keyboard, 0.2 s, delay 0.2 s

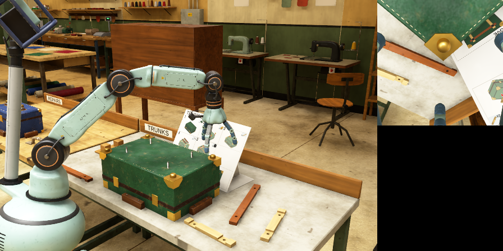R 102 532 1421, 4 100 1, 46 -3 89, 142, tips 0 -79 147, 69 39 147, -69 40 147. Base. Camera 774, 0 31 95, 100 1 0

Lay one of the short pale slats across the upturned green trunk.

> d12 f2 s30 e2 l8 x34 thumb 0 3 0 index -7 -4 0 middle 8 -4 0
